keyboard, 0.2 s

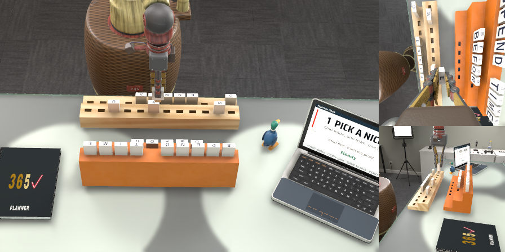R -33 1392 1296, 0 100 0, 2 0 -100, 15. Camera 1590, 3 77 64, 100 -4 0

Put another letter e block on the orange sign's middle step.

> a25 r6 s36 x7
